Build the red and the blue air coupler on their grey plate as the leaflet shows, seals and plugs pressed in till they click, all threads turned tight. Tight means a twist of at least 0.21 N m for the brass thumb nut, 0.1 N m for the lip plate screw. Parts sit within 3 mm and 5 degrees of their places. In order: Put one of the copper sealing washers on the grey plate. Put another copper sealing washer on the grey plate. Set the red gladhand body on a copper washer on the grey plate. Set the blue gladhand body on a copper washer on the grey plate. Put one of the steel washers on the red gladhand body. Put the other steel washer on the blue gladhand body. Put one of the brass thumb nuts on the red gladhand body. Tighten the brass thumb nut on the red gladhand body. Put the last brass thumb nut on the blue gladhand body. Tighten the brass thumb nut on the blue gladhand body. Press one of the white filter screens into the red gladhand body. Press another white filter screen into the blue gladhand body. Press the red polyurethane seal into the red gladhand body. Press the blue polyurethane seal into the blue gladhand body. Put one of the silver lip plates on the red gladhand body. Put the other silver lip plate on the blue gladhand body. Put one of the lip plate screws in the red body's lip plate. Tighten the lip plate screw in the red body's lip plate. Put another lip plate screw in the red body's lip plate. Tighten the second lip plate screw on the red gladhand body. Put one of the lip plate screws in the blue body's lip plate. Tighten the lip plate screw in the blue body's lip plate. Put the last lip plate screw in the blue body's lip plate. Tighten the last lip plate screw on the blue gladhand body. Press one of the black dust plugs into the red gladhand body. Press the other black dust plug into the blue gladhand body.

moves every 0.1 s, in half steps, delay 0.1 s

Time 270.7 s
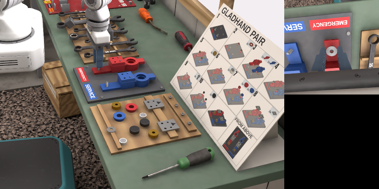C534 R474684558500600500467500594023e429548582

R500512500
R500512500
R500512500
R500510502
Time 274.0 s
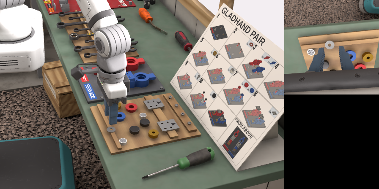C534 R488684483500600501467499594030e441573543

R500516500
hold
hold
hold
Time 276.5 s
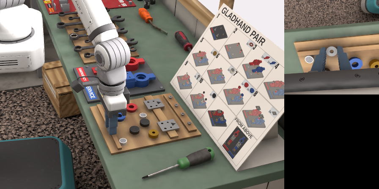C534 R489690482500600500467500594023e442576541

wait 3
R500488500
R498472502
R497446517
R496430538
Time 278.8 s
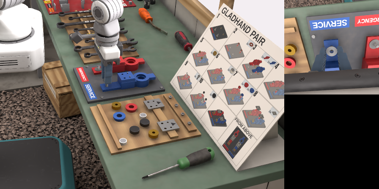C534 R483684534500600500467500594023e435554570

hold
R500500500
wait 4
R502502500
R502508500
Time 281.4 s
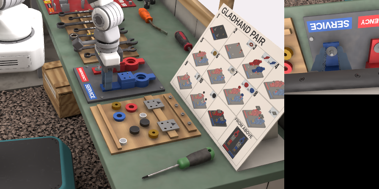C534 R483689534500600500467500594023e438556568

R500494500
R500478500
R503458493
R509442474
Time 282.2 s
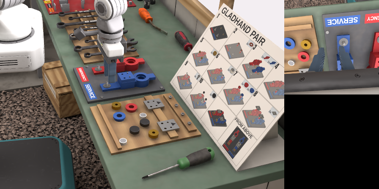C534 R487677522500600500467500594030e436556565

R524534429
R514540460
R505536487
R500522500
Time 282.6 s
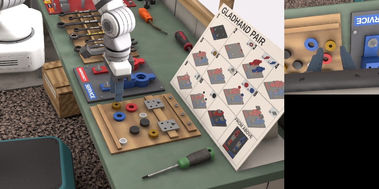C534 R491684510500600501467499594035e441563557

hold
R500502500
hold
hold
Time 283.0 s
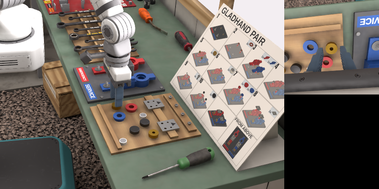C534 R491686510500600500467500594035e442564557

hold
R500506500
R498512498
R498516498
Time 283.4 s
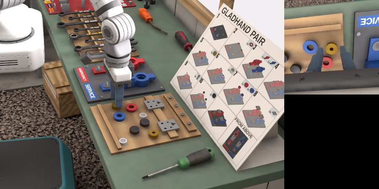C534 R491687510500600500467500594035e442564556

R500514500
R500514500
R500512500
R500508500
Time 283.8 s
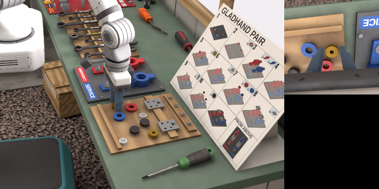C534 R491690510500600500467500594035e443565555

hold
hold
R500500500500500500479
hold
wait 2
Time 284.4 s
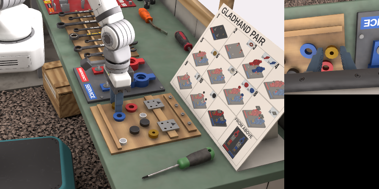C534 R491691510500600500467500594031e444566555

hold
hold
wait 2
R498488500
R498472502
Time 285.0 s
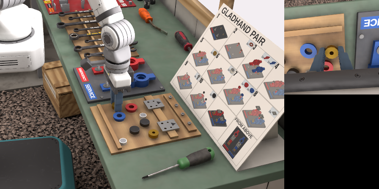C534 R491690510500600500467500594027e443565555

R496442511
R491422526
R480434558
R471464586
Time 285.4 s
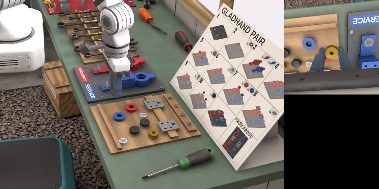C534 R489677516500600500467500594027e437557563

R466488601
R465496606
R463500606502500500500
R463500606
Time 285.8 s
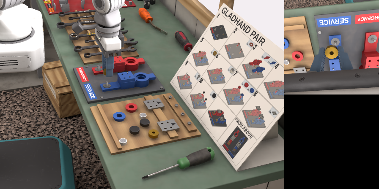C534 R483675535500600499467500594027e431551573

R465506604
R467512597
R477526566
R489536533
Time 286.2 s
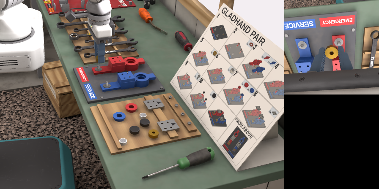C534 R475678556500600500467500594027e425546584

R498530511
R500516502
hold
hold
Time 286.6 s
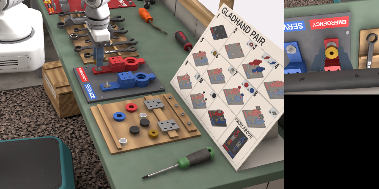C534 R475682558500600500467500594027e428547583

hold
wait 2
R500500500
R498502500
R498504500
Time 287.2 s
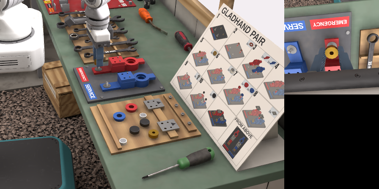C534 R474683558500600500467500594027e428547583

R500508500
R500510500
R500512500
R500512500
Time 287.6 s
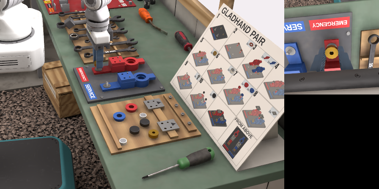C534 R474685558500600500467500594027e429548582

R500510500
hold
hold
R500500500500546500504
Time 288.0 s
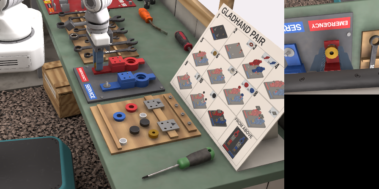C534 R474686558500600500467500594027e430549582

R500500500500592500500
R500500500500612500500
R500500498500612500500
R500500498502612500500
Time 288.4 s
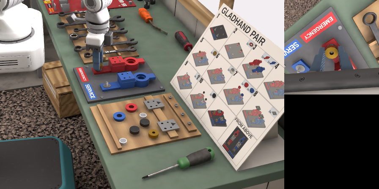C534 R474686558500600500538500593027e430549582

R500500498502614498500
R500500498500614500500
R500500498500612500500
R498500498500612500500
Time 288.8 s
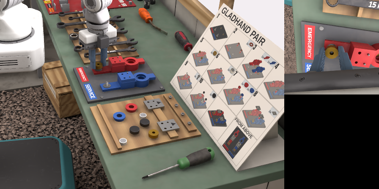C534 R475686558500600500593500536027e430549582

R498500498500614500500
R498500498500614500500
R498500498500612500500
R498500498502612500500
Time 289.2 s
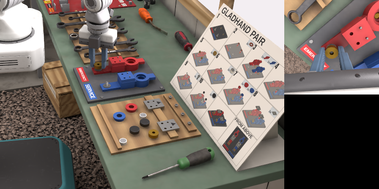C534 R475686558500600500590500456027e430549582

R496500499502614500500
R496500499500614500500
R496500499500614500500
R496500499500612500500
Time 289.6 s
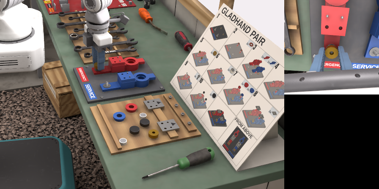C534 R475686558501600500539500408027e430549582

R496500499500598502510
R496500499500520502505
R498498498500434500500
R500498500498388500500
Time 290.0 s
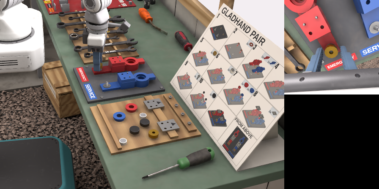C534 R474686557500600500502500400037e430549582

R500500500498378500500
R500500500500378500500
R500500500500380500500
R500500500500380500500
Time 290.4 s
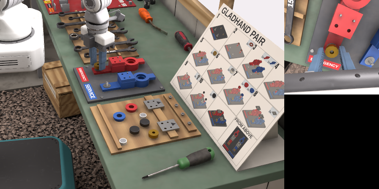C534 R474686557500600500584500446032e430549582

R500500500498378500500
R500500500498378500500
R500500500500380500500
R500500500500380500500
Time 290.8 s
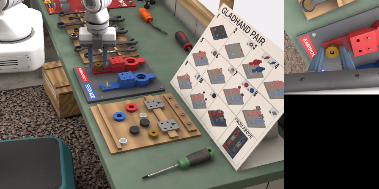C534 R474686558500600500598500520032e430549582

R500500500498380500500
R500498500498378500500
R500498500500378500500
R500500500500380500500
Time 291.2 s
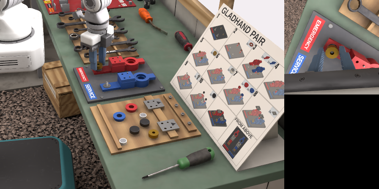C534 R474686558500600500548500588032e430549582

R500500500498380500500
R500500500498380500500
R500500500498378500500
R500500500500378500500
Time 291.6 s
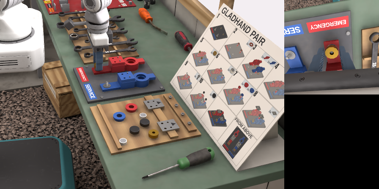C534 R474686557500600500453500588032e430549582

R500500500500380500500
R500500500498380500500
R500500500498380500500
R498498500498378500500
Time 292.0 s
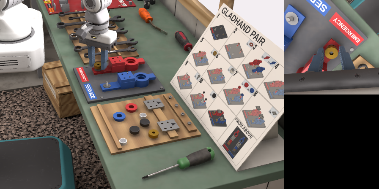C534 R474686558500600500402500521032e430549582

R500498500500378500500
R500500500500380500500
R500500500500396500488
R500500500500476500500
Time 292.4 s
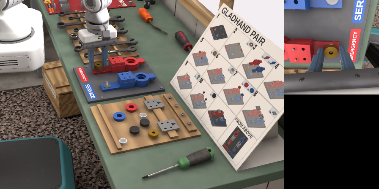C534 R474686558500600500419500441032e430549582

R500500500500564500500
R498500498500612500500
R498500498500622500500
R498500498500624500500
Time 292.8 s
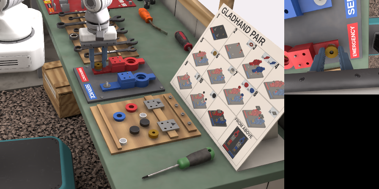C534 R475686558500600500401500488027e430549582

R498500498500624500500
R498500498502622500500
R498500498502622500500
R498500498500624500500
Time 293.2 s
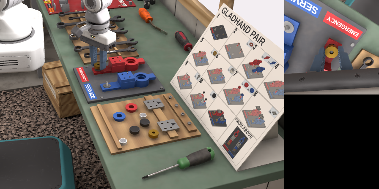C534 R475686558501600501435500576027e430549582

R498500498500624500500
R496500499500622500500
R496500499500622500500
R496500499502624502500
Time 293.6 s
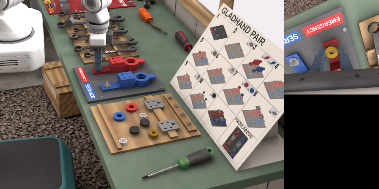C534 R475686558501600500517500599027e430549582

R496500499502624500500
R496500501502622500500
R498500500502622502500
R498500500502624502500
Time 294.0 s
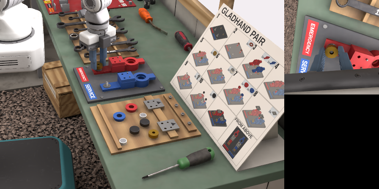C534 R475686558500600500586500550027e430549582

R498500500502624500500
R498500500500622500500
R498500500500620500500
R498500500502620500500
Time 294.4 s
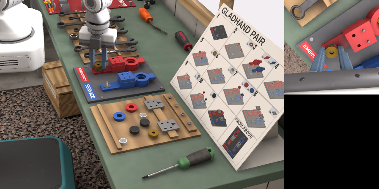C534 R475686558500600500594500465027e430549582

R498500500502622500500
R498500500500622500500
R498500500500620500500
R498500500500620500500
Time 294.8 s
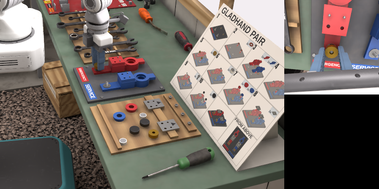C534 R475686558500600500533500406027e430549582

R498500500500614500500
R498500500500572500500
R498500500500528500500
hold
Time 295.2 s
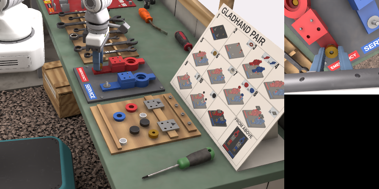C534 R475686558500600500480500402027e430549582

hold
R498500498500450500510
R498500498500402500505
R498500500500380500500
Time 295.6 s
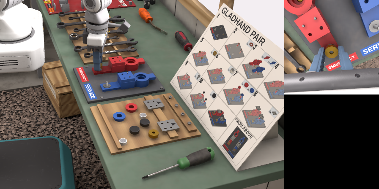C534 R474686558501600500501500400033e430549582

R500500500498378500500
R502500500498378500500
R500498500500378500500
R500498500500380502500
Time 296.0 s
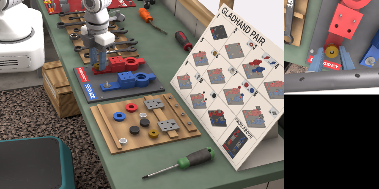C534 R474686558501600500584500446032e430549582

R500500500498380500500
R500500500498378500500
R500500500500378500500
R500500500500380500500
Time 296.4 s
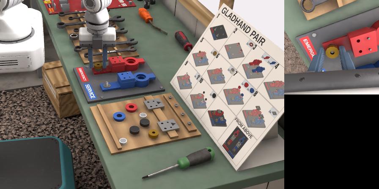C534 R474686558500600500598500520032e430549582

R500500500500380500500
R500500500498380500500
R500500500498380500500
R500500500498378500500
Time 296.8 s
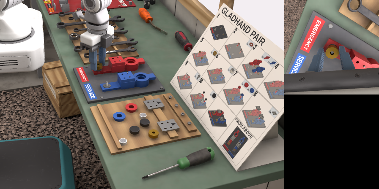C534 R474686558500600500538500592032e430549582

R500500500500378500500
R500498500500380500500
R500500500498380500500
R500500500498378500500
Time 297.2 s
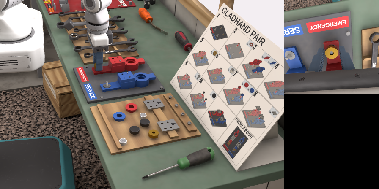C534 R474686558501600500454500589032e430549582

R500500500498378500500
R500498500500380500500
R500500500500380500500
R500500500498380500500
